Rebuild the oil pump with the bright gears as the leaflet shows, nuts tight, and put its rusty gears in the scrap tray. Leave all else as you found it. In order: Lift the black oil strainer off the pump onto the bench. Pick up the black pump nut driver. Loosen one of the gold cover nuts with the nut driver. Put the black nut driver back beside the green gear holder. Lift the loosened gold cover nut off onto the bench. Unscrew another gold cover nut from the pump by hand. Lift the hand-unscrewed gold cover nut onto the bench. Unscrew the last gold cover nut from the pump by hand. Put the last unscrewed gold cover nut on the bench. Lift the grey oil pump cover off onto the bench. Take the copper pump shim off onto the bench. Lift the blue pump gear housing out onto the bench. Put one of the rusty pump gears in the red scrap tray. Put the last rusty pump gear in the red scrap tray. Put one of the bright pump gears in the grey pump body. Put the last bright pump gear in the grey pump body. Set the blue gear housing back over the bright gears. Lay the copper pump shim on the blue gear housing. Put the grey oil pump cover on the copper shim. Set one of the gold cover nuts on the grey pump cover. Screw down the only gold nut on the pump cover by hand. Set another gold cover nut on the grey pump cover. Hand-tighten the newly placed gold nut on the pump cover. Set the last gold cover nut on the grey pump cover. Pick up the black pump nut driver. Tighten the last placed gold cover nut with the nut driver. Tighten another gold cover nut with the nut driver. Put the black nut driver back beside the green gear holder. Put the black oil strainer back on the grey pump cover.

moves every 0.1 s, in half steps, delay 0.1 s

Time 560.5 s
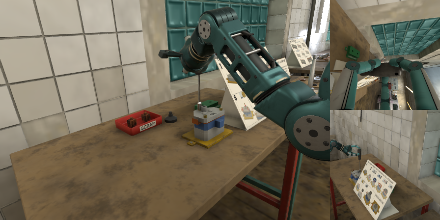C520 R525517420511508599559419500031t500480650i518510650m474515651e560537319

Rt498511495i470496484m543484471
R498504501500502500500t498511495i470496484m543484471
R498504504499522498500t498511495i470496484m543484471
R496504505497544499500t498511495i470496484m543484471
R493504507498556501500t498511495i470496484m543484471
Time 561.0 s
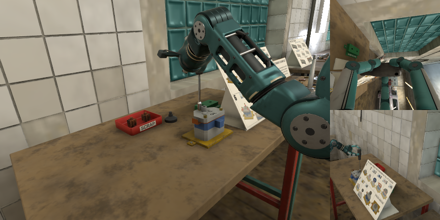C520 R526517420525508596558419492031t500479650i518510650m474515651e555535321

R493504507500558500500t498511495i470496484m543484471
R495502503500540500500t498511495i470496484m543484471
Rt498511495i470496484m543484471
Rt498511495i470496484m543484471
Rt498511495i470496484m543484471
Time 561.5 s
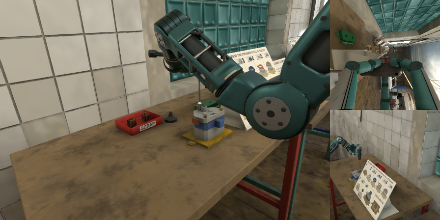C520 R525517421550508586553419476031t500480650i518510649m474515651e546531326

R501502502498504501500t498511495i470496484m543484471
R499504506498522501500t498511495i470496484m543484471
R497504507498544501500t498511494i470496484m543484470
R496504508500558500500t498511495i470496484m543484471
R496504508500558500500t498511495i470496484m543484471
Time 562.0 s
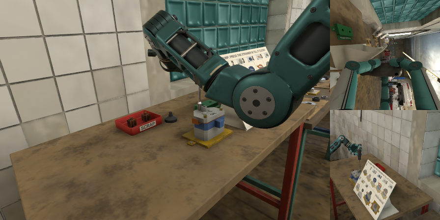C520 R526517421570508571546419464031t500480649i518510649m474515651e538524332

R499502506498540501500t498511495i470496484m543484470
R501502502498518501500t498511495i470496484m543484470
Rt498511495i470496485m543484470
Rt498511495i470496485m543484470
R500502500498504501500t498511495i470496485m543484470
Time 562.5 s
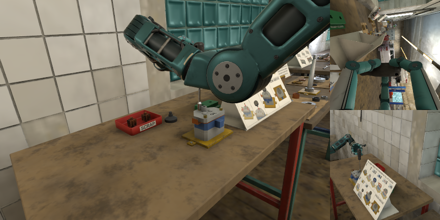C520 R526517421581508559539419457030t500480649i518510649m474515651e532519337

R499504503498524501500t498511495i470497485m543484470
R500504507500544500500t498511495i470497485m543483470
R500502507500544500500t498511495i470496485m543483470
R501502504498526501500t498511495i470497485m543483470
Rt498511495i470497485m543483470
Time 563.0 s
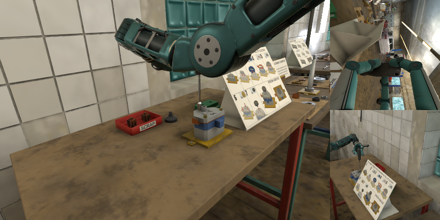C520 R526517422592507538527419448030t500480649i518510649m474515651e525507346

Rt498511495i470497485m543483469
Rt498511495i470497485m543483469
R500502500501496502500t498511495i471497485m543483469
R500502500500486500500t498511495i471497485m543483469
R501502497498478501500t498511495i471497485m543483469
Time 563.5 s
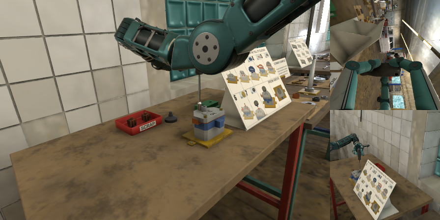C520 R526517422591508542530419449030t500480649i518510649m474515651e526509344

R501500497498480501500t498511495i471497485m543483470
R501496497500484500500t498511495i470497485m543483470
R499492498502488499500t498511495i471497485m543483470
R499490498t498511495i471497485m543483470
R500490500500498500500t498511495i471497485m543483470
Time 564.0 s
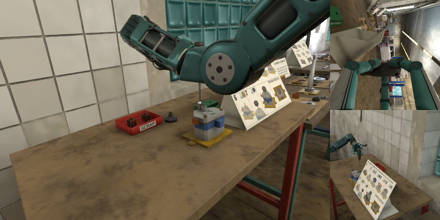C520 R526516421584508553537419454030t500480649i518510649m474515651e530516339

R500490500t498511495i471497485m543483470
Rt498511495i471497485m543483470
Rt498511495i471497485m542483470
Rt498511495i471497485m542483470
Rt498511495i471497485m542483470
R503492501499498503500t498511495i471497485m542483470
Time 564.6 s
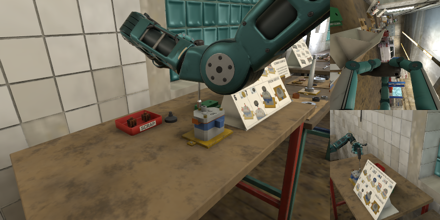C520 R526515422584508553537419454030t500480649i518510649m474515651e530515340

R508478504502496506500t498511495i471497485m542483470
R527472508502496513500t498511495i471497485m542483470
R557478510501494519500t498511495i471497485m542483470
R579492517493484522500t498511495i471497485m542483470
R585506525484468518500t498511495i471497485m542483470
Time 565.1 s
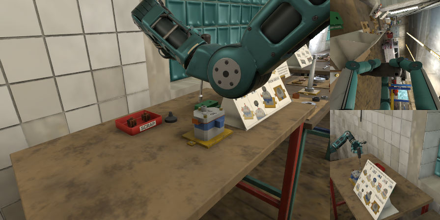C520 R536511424579519558549424458030t500479649i518510649m474515651e537520340

R568512529480454513500t498511495i471497485m542483470
R539514529482446505500t498511495i471497485m542483470
R510510525484444501500t498511495i471497485m542483470
R490504521488442501500t498511495i471497485m542483470
R480498516493442500500t498511495i471497485m542483470
